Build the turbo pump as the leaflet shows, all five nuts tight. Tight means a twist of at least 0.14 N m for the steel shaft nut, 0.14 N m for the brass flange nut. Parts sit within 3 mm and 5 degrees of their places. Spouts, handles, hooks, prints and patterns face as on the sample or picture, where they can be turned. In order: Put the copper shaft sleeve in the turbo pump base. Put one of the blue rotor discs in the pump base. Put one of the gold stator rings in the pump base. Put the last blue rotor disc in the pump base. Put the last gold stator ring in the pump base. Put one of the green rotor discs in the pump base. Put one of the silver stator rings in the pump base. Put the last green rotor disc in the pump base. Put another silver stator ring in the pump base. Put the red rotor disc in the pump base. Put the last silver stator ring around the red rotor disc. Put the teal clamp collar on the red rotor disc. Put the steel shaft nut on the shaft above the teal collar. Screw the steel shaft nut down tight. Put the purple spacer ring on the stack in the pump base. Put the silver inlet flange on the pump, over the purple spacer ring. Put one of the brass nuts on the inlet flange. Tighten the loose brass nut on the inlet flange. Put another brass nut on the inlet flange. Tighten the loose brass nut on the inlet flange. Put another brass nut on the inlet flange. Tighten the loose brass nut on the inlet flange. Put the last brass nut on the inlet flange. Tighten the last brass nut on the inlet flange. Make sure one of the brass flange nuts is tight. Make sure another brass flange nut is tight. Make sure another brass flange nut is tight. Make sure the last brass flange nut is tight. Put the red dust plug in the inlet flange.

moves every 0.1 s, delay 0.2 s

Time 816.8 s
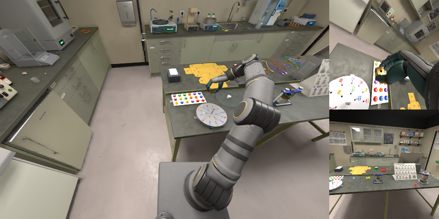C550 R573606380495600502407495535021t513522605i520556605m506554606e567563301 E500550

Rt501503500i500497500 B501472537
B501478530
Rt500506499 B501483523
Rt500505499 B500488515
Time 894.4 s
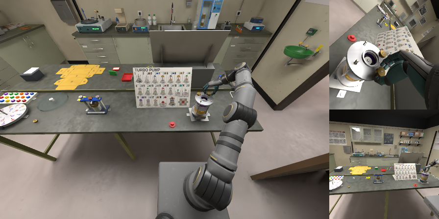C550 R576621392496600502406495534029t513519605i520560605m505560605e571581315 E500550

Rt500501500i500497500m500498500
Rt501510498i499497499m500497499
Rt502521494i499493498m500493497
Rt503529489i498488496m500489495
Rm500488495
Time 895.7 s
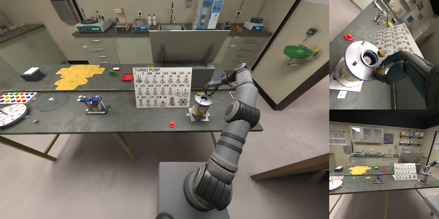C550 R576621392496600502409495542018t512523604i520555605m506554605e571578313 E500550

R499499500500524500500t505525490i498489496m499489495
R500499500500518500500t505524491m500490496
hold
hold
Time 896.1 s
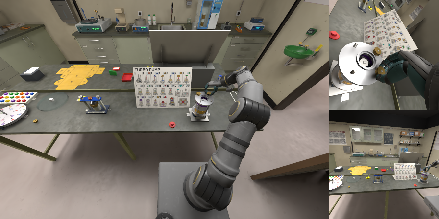C550 R576621392497600503424495565018t512523604i520555605m505554605e568567306 E500550

Rt504525491
hold
hold
R499499500500507501500
R499499500500514501500
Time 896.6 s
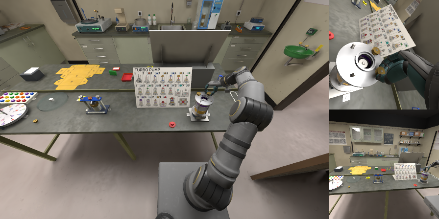C550 R576621392497600503428495569018t512523604i520555605m505554605e567565304 E500550

R499499500500520500500
R500499500500522500500
R500499500500523500500
R500499500500522500500
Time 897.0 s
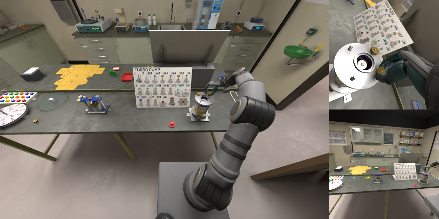C550 R576621392497600504436495577018t511523604i520555605m505554605e565562302 E500550

R500499500500515500500
R500499500500508500500
Rt506524491
hold
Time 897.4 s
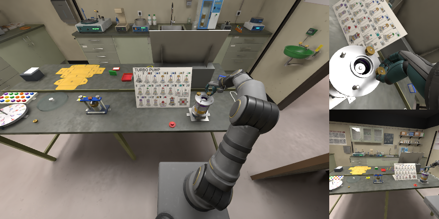C550 R576621392498600504457495590018t511523604i520555605m505554605e561557298 E500550

hold
R500499501500507500500t506525490i498488496m500489495
R500499501500515500500
R499499500500521500500
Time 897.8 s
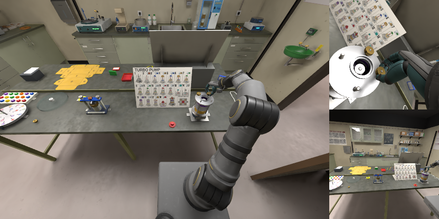C550 R576621392498600504459495591018t512523604i520555605m505554605e560557298 E500550

R499499500501522500500t506526490
R499499501501522500500
R499499501500521500500
R499499501500516500500
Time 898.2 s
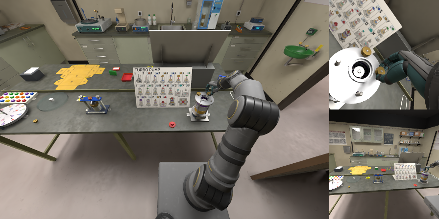C550 R576621392498600505476495597018t512523604i520555605m505554605e557554296 E500550

hold
hold
R500499501
hold
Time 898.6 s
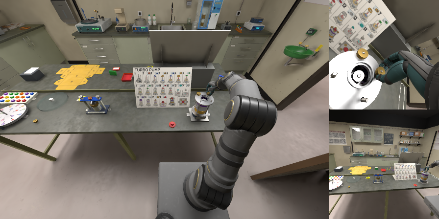C550 R576621392499600505495495600018t512523604i521555605m505554605e553553294 E500550

hold
R500499501500505500500
R500499501500511500500
R499499501500515500500
R499499501500516500500t508526490m499488495
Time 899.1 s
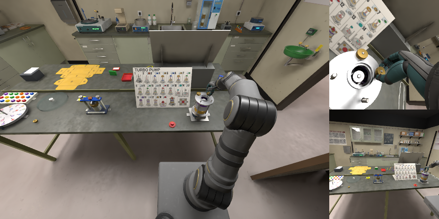C550 R576621392500600505498495600018t512523604i521555605m505554605e553553294 E500550

R500499501500512500500
R500499501
hold
hold
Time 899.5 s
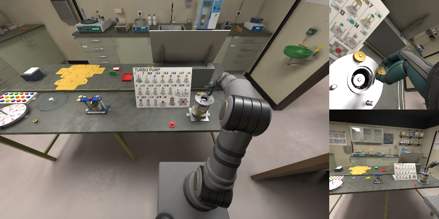C550 R576621392500600505514495599018t512523604i521555605m505554605e549552294 E500550

hold
Rt504514496i499494498m500494497
Rt499500500i500499500m500499500
Rt500499500i500501500m500501500
Rt501499500i500502500m500502500
Rt501499500i500503500m500502500
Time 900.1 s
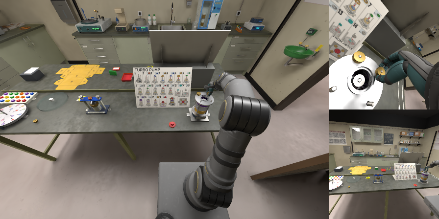C550 R576621392500600505515495599021t511521605i521555605m505555605e549552294 E500550

Rt501498500i500503500m500503500
Rt501494500i500506500m500506500
Rt502495500
Rt501497500i499503500
hold
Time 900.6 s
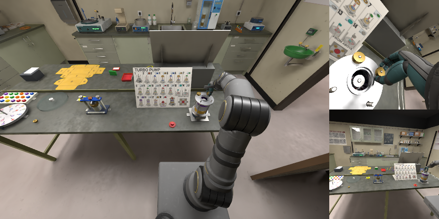C550 R576621392500600505515495599028t512518605i521559605m505559605e549552294 E500550

hold
R500499500
R500497500500499500500t501499500
R500496500500498500500
R500496500500496500500t502500500
R501498500500494500500t501500500
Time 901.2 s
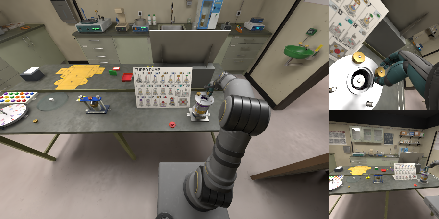C550 R576620392500600505515495599034t512516605i520562605m505562605e549552294 E500550

R501499500500487500500
R501500500500475500500
R501500500500460500500
R501500501500446500500
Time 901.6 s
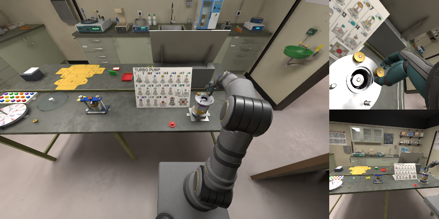C550 R576620392500600505508495600034t513516605i520562605m505562605e550552293 E500550

R501499501500437500500
R501499501501432501500
R501500501501435501500
R501503500501442501500
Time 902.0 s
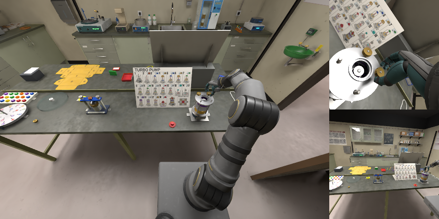C550 R576620392499600504457496590034t513516605i520562605m505562605e561557298 E500550

R501505499500457500500
R501504499500475500500
R500502499
hold
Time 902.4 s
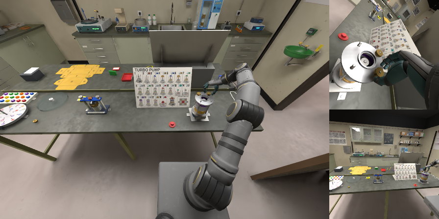C550 R576620392496600503410495543034t513516605i520562605m505562605e570576312 E500550

hold
hold
Rt499503500i500498500m500497500
Rt499505500i500492500m500495500
Rt500505500i500491500m500495500
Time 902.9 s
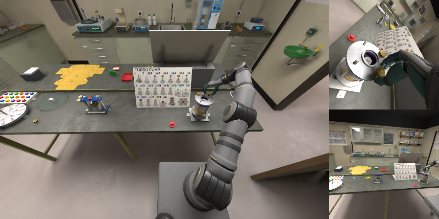C550 R576621392495600502406495534034t513516605i520562605m505562605e571581315 E500550

Rt500505500i500496500m500495500
Rt500505500i500498500m500495500
Rt500505499i500497499m500498499
R500499500t501513496i499493498m500495497
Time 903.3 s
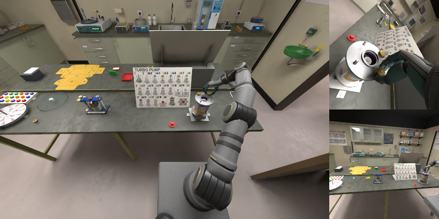C550 R576621392495600502406495534023t513520605i520556605m505556605e571581315 E500550

Rt502520493i498489497m500492496
Rt502521493i498489497
Rt502521493i498488497m500490497
Rt502522492i498487496m500490496
hold
R500499500500501500500t502523492m499490496
R500499500500508500500
R500499500500515500500t502524491i498487495m499489496
R500499500500521500500t502526490i498486495m500489495
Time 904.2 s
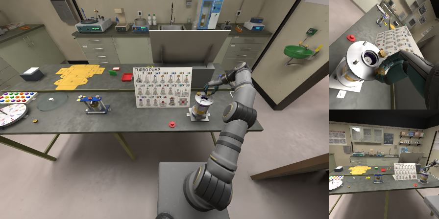C550 R576621392495600502406495535019t513523604i520554605m505554605e571580314 E500550

R500499500500524500500t503529488i498485494m500487494
R501499501500525500500
R501499501500524500500t506529488
R501499501500517500500t508529488i498487495
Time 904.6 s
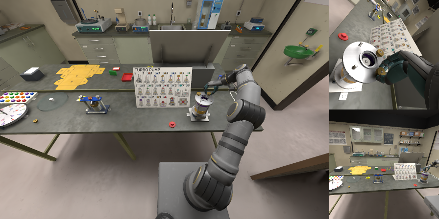C550 R576621392496600503415495552019t510523604i520553605m505555605e570571309 E500550

R501499501500510500500
Rt509527489
R501499501
Rt509525490i497488496m499487494
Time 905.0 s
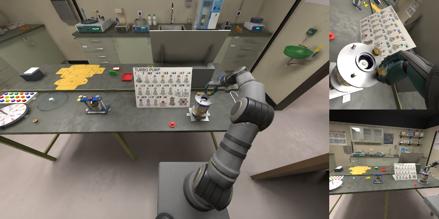C550 R576621392496600503427495569018t509523604i521552605m505555605e567565304 E500550

Rt510525491m499487495
R501499501500504500500t510524491
R501499501500510500500m500488495
R500499500500517500500t509523492i497488496m500489496
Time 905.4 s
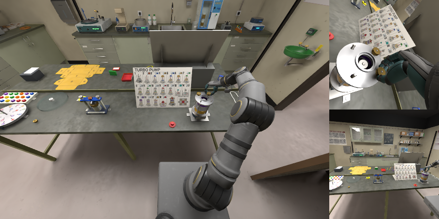C550 R576621392496600503428495569018t509523604i521553605m505555605e567565304 E500550

R500499500500520500500m500490496
R500499500500518500500t509522492
R501499500500512500500t509521493i497489496
Rm500491496
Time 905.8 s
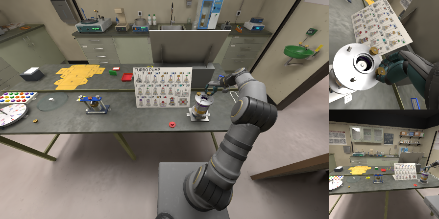C550 R576621392497600504439495579018t510523604i521553605m505555605e565561301 E500550

hold
Rt510520493
Rt510521493m500490496
R500499500500501500500t510523492i496487496
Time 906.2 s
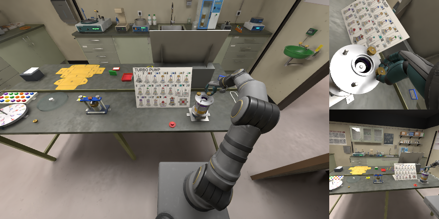C550 R576621392497600504447495585018t510523604i521553605m505555605e563559300 E500550

R500499500500507500500t510524491i496487495m500489495
R500499500500514500500i496486495
R500499500500519500500
R500499500500520500500t511524491
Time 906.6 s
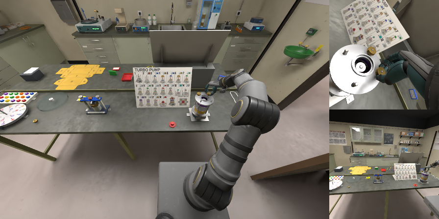C550 R576621392497600504448495585018t511523604i521554605m505555605e563559299 E500550

R501499500500515500500
R501499500500509500500
hold
hold
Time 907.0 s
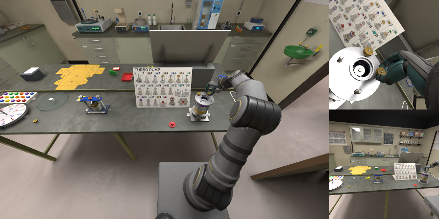C550 R576621392498600505466495594018t511523604i520553605m505555605e560556297 E500550

hold
R501499500500505500500
R501499500500509500500
R501499500500513500500
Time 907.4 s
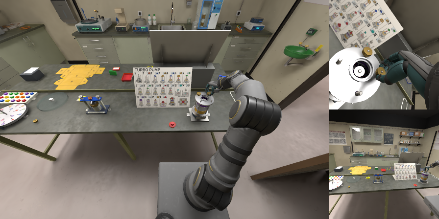C550 R576621392498600505469495595018t511523604i520553605m505555605e559555296 E500550

R501499501500514500500
Rt512525490
R501499500500506500500
hold
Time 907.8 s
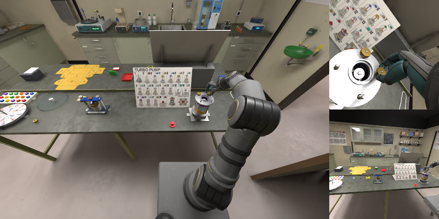C550 R576621392499600505481495598018t511523604i520553605m505555605e557554295 E500550

hold
hold
R501499500500505500500
R501499501500510500500
R501499500500513500500
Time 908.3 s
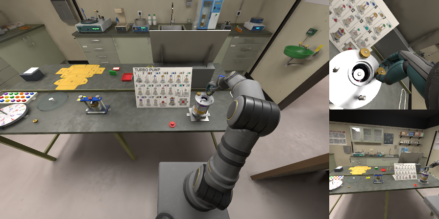C550 R576621392499600505484495599018t512523604i520553605m505555605e556553295 E500550

R501499500500514500500
R501499500500510500500
hold
hold
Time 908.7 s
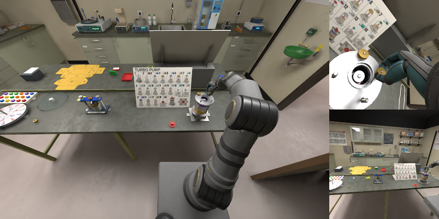C550 R576621392499600505495495600018t512523604i520553605m505555605e554553294 E500550

hold
Rt510519493i497489496m500491496
Rt503507499i499496499m500497499
Rt500499500i500501500m500501500
Rt500499500m500501500
Rt501499500i500502500m500501500
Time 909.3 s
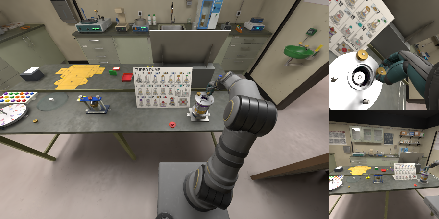C550 R576621392500600505499495600019t512523604i521553605m505556605e553552294 E500550

Rt501498500i499502500m500502500
Rt501495500i499506500m500505500
Rt501491500i500511499m500509500
Rt501493500i500509500m500506500
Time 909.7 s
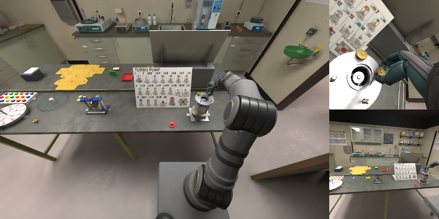C550 R576621392500600505500495600024t512520604i521557606m505558605e553552294 E500550

Ri500504500
Rt500499500
hold
hold
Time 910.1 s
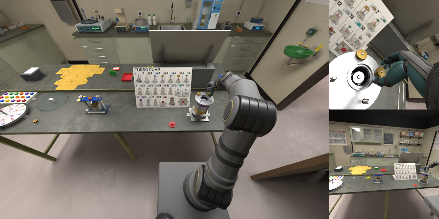C550 R576621392500600505500495600040t513513604i520566605m505565605e553552294 E500550

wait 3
R501498501
R501487500
R498474500
R485466496500498500500
R470468492500496500500
R453482487500494500500
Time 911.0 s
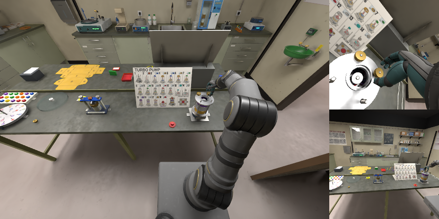C550 R576617392500600505500495600040t513513604i520566606m505565605e552552293 E500550

R441498484500492500500
R435509482500491500500
R432514481500491500500
R432515481499491500500
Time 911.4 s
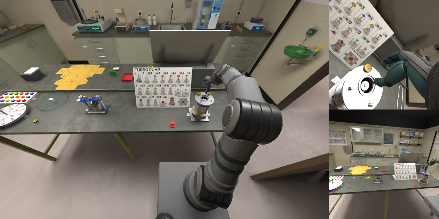C550 R563610389500600505494495600040t513513604i520566606m505565605e548548287 E500550

R432515481499491500500
R433515482499491500500
R433514482500491500500
R433515482500491500500
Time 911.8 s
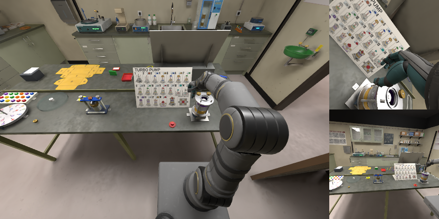C550 R541615383499600505484495599040t513513604i520566606m505565605e543546280 E500550

R433514482500490500500
R433514482500490501500
R433514482500491501500
R433515481500491501500
